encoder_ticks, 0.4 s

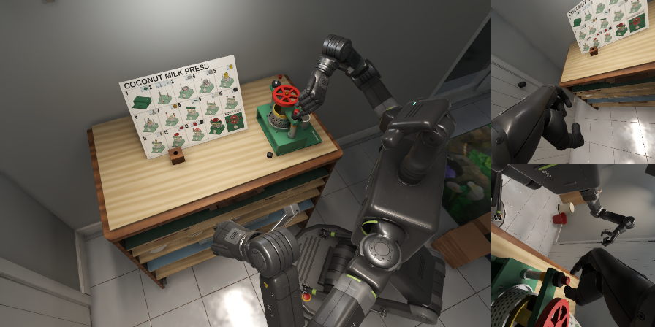R joints 85 57 -37 116 119 -82 -64, 392 -158 237, 54 29 -79, -47 88 0, 13, tips 15 27 124, 15 68 126, 7 43 70, -10 41 62, -22 40 56. L joints 88 76 -29 114 93 -107 26, 373 368 253, -1 0 -100, -98 18 1, 21, tips 17 -22 107, 17 -72 108, 6 -43 74, -10 -40 66, -22 -39 60. Torso joints 228. Base. Camera 255 575 977, 23 -50 -83, -90 -43 1
3017,2694,1630,3370,3406,1115,1318,13,15,27,124,15,68,126,7,43,70,-10,41,62,-22,40,56,3052,2907,1713,3345,3109,835,2341,21,17,-22,107,17,-72,108,6,-43,74,-10,-40,66,-22,-39,60,228,0,0,2048

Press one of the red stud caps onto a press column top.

3063,2650,1595,3316,3422,1047,1366,14,15,27,124,15,67,126,6,43,73,-10,41,65,-21,40,58,3052,2907,1713,3345,3109,835,2341,21,17,-22,107,17,-72,108,6,-43,74,-10,-40,66,-21,-39,60,228,0,0,2048
